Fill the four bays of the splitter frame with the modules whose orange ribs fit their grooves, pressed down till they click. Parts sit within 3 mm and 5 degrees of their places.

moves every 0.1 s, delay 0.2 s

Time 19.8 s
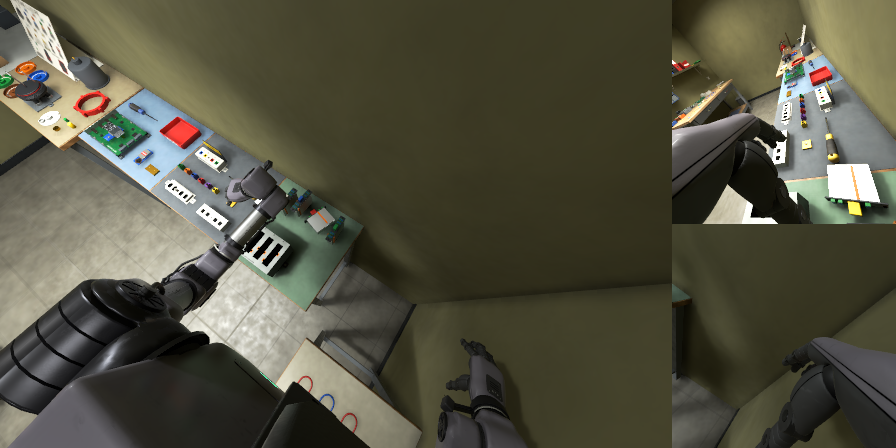C568 R581672218500600500557500582096t515488623i526605624m505606625r484606622l460602603e529634127 L420681350499599513598504478096t515512623i526395624m505394625r484394622l460398603e409646265

hold
L496495498500504500500
L489487494500510500500
L479483490500516500500
L474483487500520500500
L476487486500520500500
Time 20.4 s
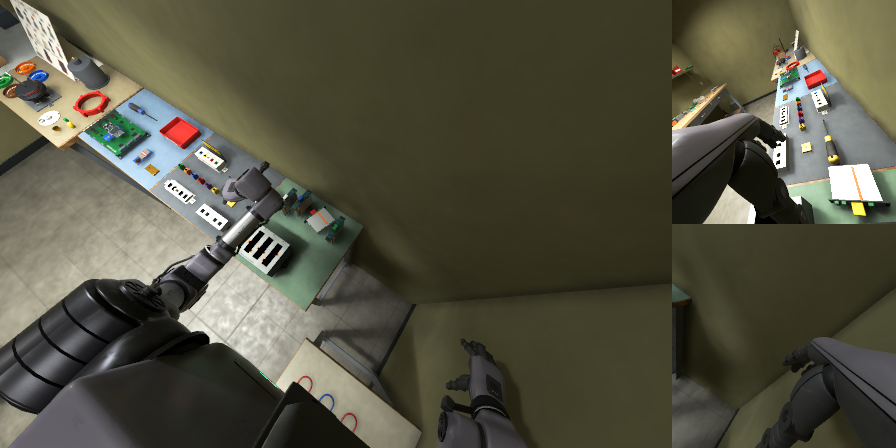C568 R581672218500600500557500582096t515488623i526605624m505606625r484606622l460602603e529634127 L417678348500599513595504469096t515512623i526395624m505394625r484394622l460398603e403644264

L481492488500515500500
L489497493499508499500
L495499497
L499500499500501500500
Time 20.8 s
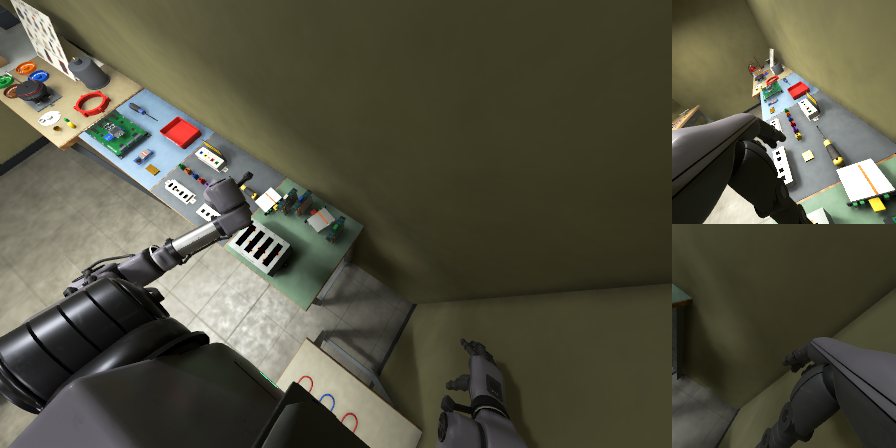C568 R581672218500600500557500582096t515488623i526605624m505606625r484606622l460602603e529634127 L408673343503599513585504447096t515512623i526395624m505394625r484394622l460398603e375625262

hold
hold
hold
hold
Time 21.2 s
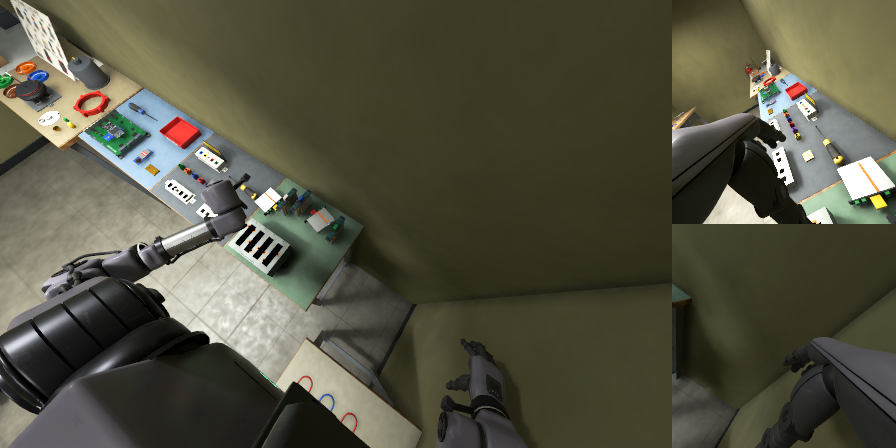C568 R581672218500600500557500582096t515488623i526605624m505606625r484606622l460602603e529634127 L408673343504599513584504446096t515512623i526395624m505394625r484394622l460398603e370620263

Lm500508500r500502500
Lm500530494r502525500l502510504
Lm500553474r505555484l508539504
Li500501500m500552453r504559458l512561482
Lm500531457r502539446l510551455
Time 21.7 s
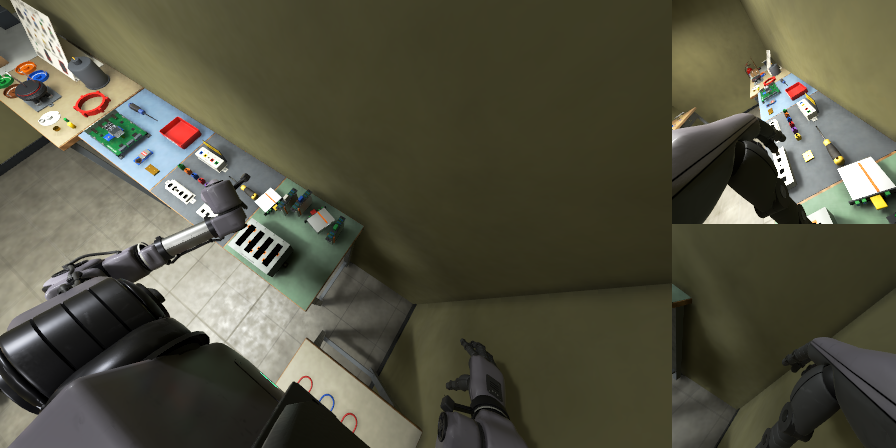C568 R581672218500600500557500582096t515488623i526605624m505606625r484606622l460602603e529634127 L408673343504599513584504446093t515512623i526395624m505414623r485409622l462404606e371620263

Lr500512464l504524457
Lm500501492r500502484
Lr500500495l500501494
L501501501t500498500i499506501m500500499l500500495
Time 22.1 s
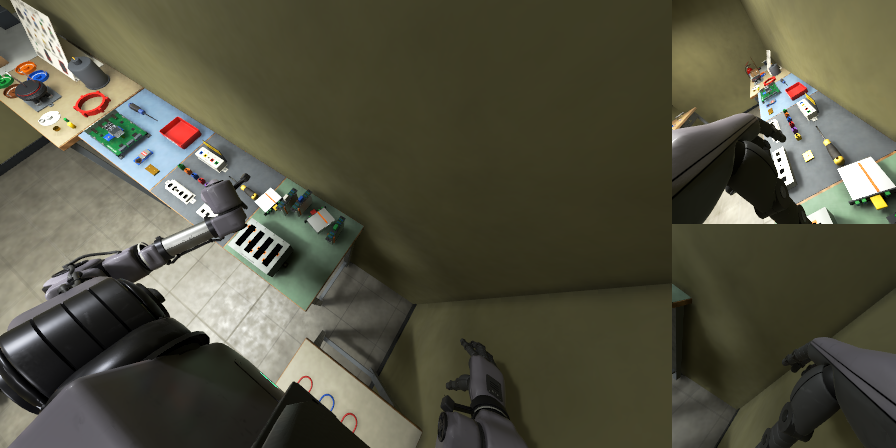C568 R581672218500600500557500582096t515488623i526605624m505606625r484606622l460602603e529634127 L408673343504599513584504446071t515512623i526396624m505457576r489460570l473462565e371620263

L508504504499504501500t500495501i499510501l500500496
L517507507497508503500t500492501i499512501
L528512510495515505500t500490501i499511500
L536515513493521507500t500489500i499510500
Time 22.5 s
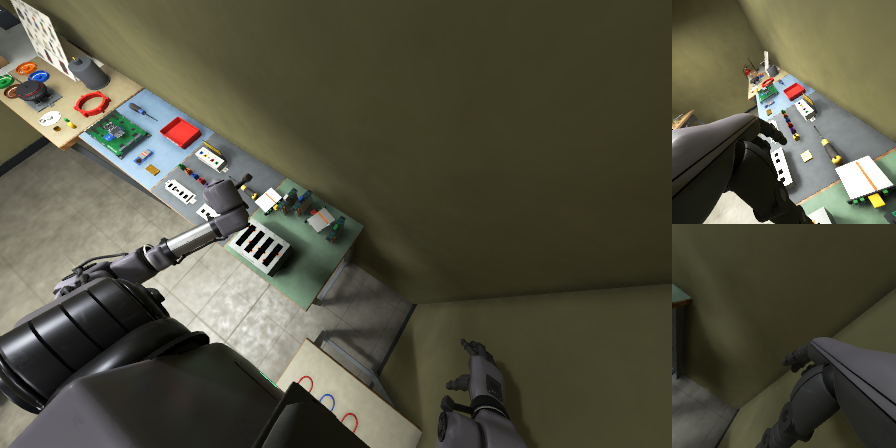C568 R581673218500600500557500582096t515488623i526605624m505606625r484606622l460602603e529634127 L410674344503599512582504443064t515509624i525404626m505456575r489460566l473462560e373623262

L540516514493527510500t500489500i499510500
L542517515493531513500t500489500i499511500
L540517514494532514500t500489500i499511500
L539517513495533515500t500489500i499510500
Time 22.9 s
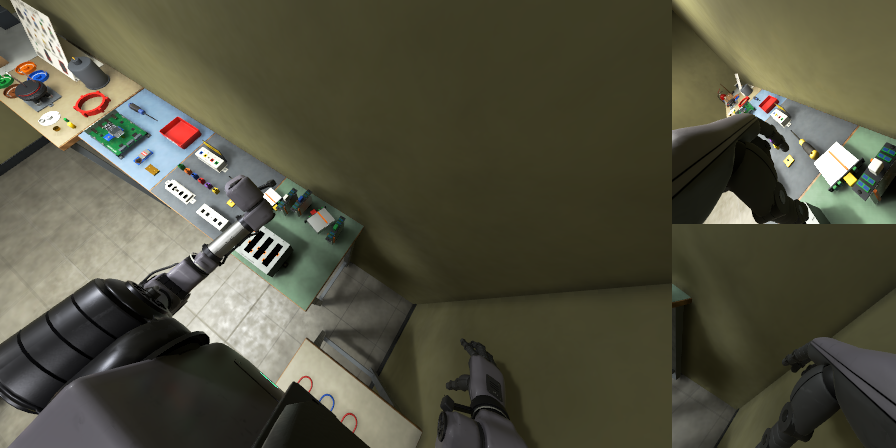C568 R581672218501600500557500582096t515488623i526605624m505606625r484606622l460602603e528634127 L424680349494600502560505420044t515495624i524417626m505457574r489460566l473462559e395641259

L537517512498533515500t500490500i500505500
L537518511500534516500t500491500i500504500
L538518511501533516500t500496500i499508499m500500499r500500499
L539519512503533515500t501480495i498525492m500500497r500500497l500500498
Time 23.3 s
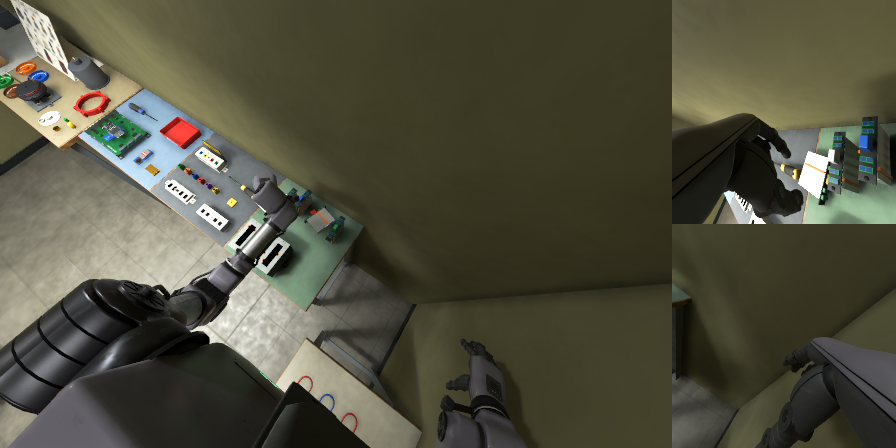C568 R581672218501600500557500582096t515488623i526605624m505606625r484606622l460602603e529634127 L440687354473596504515508401026t515483624i523427626m505457574r489460566l473462559e416649257

L540521512504532514500t500501500i500499500m500500501r500501500l500501500
L539522511505530512500t500498500i500497501m500500501r500500501l500500501
L532519510505522508500t499508502i501485504l500500501
L521516508504514505500
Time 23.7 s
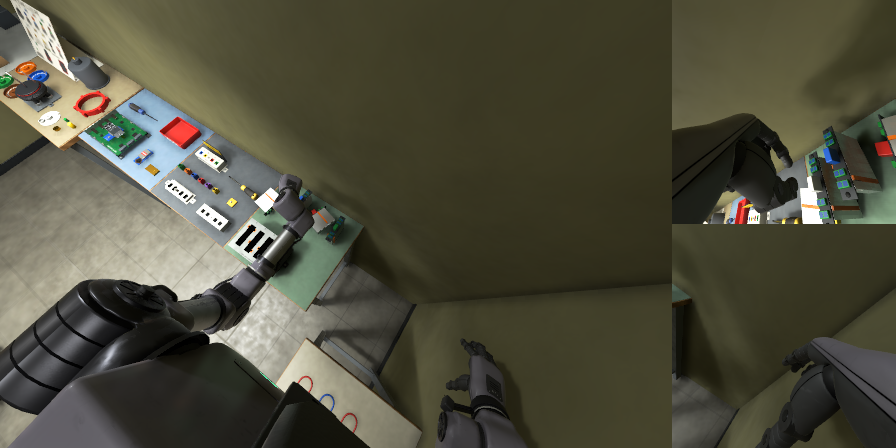C568 R581673218500600500557500582096t515488623i526605624m505606625r484606622l460602603e529634127 L456695360459588523467509406010t516473623i522439623m505457574r489460565l473463559e429652254

L509510504502507502500
L502504501
L499501500
hold
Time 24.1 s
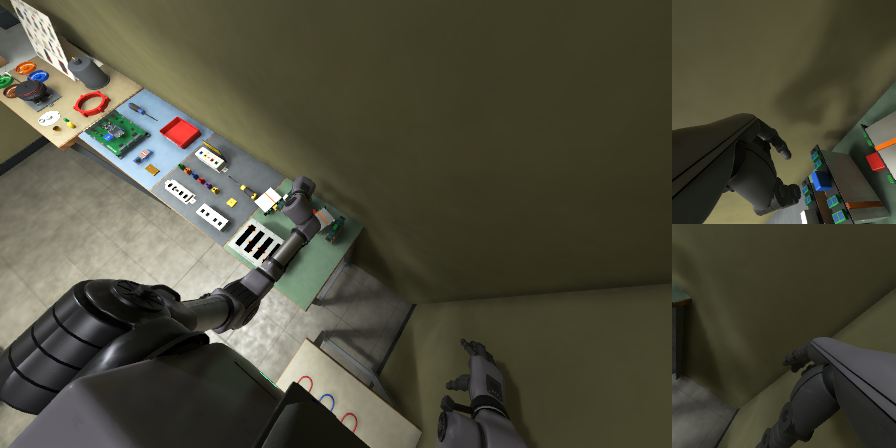C568 R581672218500600500557500582096t515488623i526605624m505606625r484606622l460602603e529634127 L464700363458584535450511414020t515478624i523429626m505457574r489460566l473462559e436652255

hold
L496510500
L494520500
L493526500
L495524502
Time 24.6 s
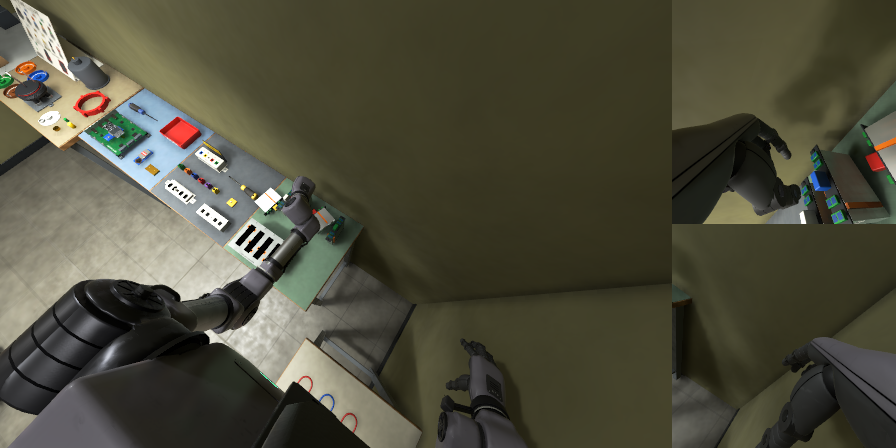C568 R581672218500600500557500582096t515488623i526605624m505606625r484606622l460602603e529634127 L464701363459584535451511414021t515478624i523429626m505457574r489460566l473462559e435652255

L496520502
L498514502
L499508501
L500503501
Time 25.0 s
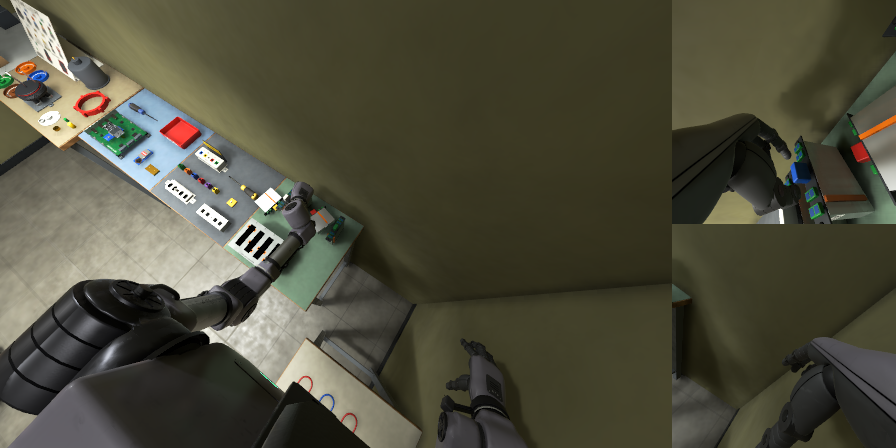C568 R581672218500600500557500582096t515488623i526605624m505606625r484606622l460602603e529634127 L461711364458584534451511414021t515478624i523429626m505457574r489460566l473462559e434652257

hold
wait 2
Lt500496500i500504500
Lt500494500i499505500
Li499505500
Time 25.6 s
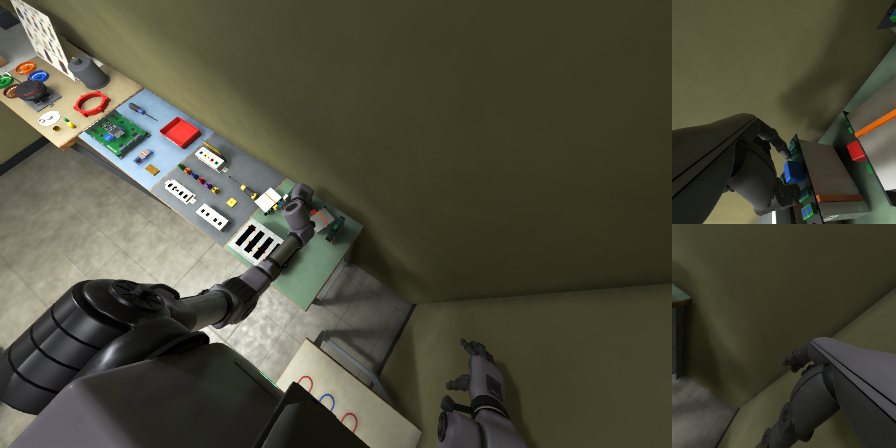C568 R581672218500600500557500582096t515488623i526605624m505606625r484606622l460602603e529634127 L461713364458584534451511414021t515478624i523429626m505457574r489460566l473462559e434652258

Lt500496500i499506500
Lt500496500i499506500
Lt500496500i499506500
Lt501498499i500503499
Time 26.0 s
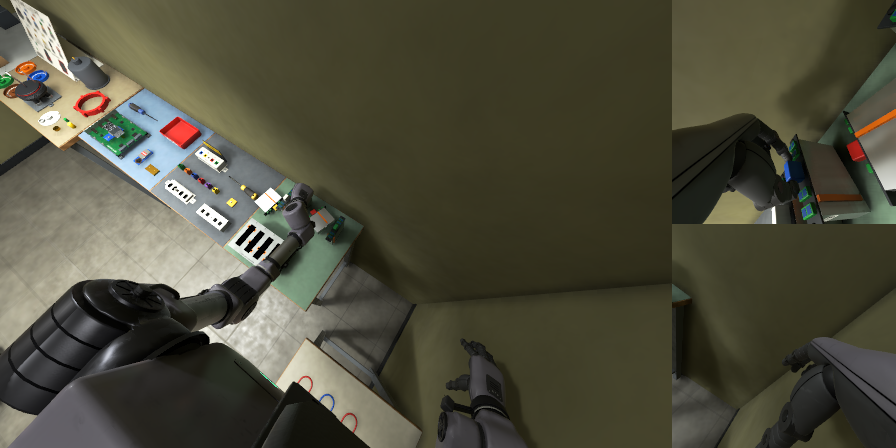C568 R581672218500600500557500582096t515488623i526605624m505606625r484606622l460602603e529634127 L461713364458584534451511414012t515473624i522434626m505457574r489460566l473462559e434652258

Lt501494498i500507497m500500498r500500499l500500499
Lt501489497i499511496m500500497r500500497l500500497
Lt501488497i499512496m500500497
L500497500m500500497r500500497
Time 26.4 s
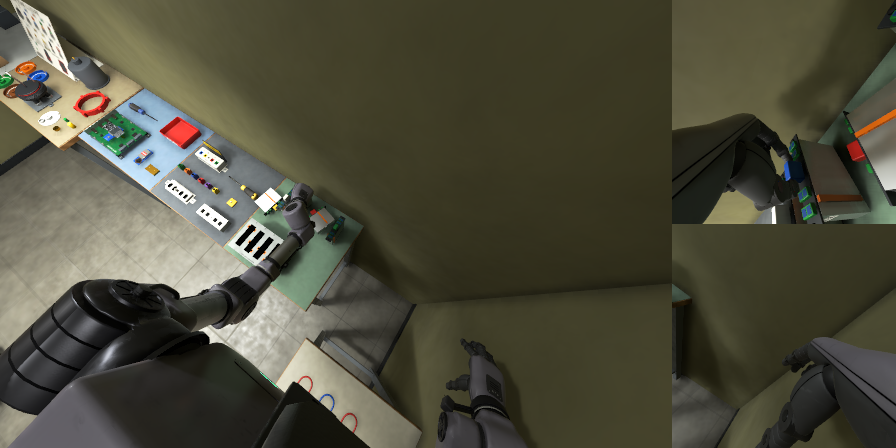C568 R581672218500600500557500582096t515488623i526605624m505606625r484606622l460602603e529634127 L461713364458584534451511414010t515472624i522437625m505456573r489460566l473462559e434652258

L500493500t502488497m500500497r500500497l500500498
L499485499500500501500m500500497l500500498
L498477497m500500497r500500497l500500498
L495469494501499502500m500500497r500499497l500499498
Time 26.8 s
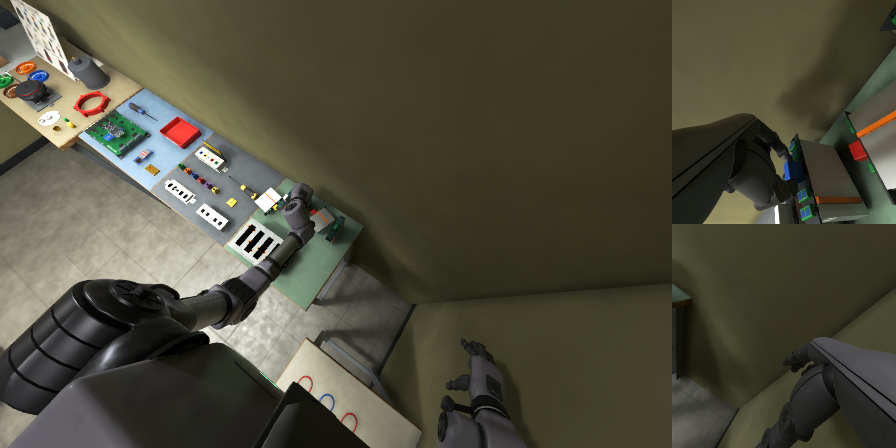C568 R581672218500600500557500582096t515488623i526605624m505606625r484606622l460602603e529634127 L461712364458584534451511414009t514471624i522438625m505456569r489460562l473462556e434652257

L491463488501499503500
L485462482502499504500m500500497r500499497l500499498
L480463476502499505500
L474467470502499506500
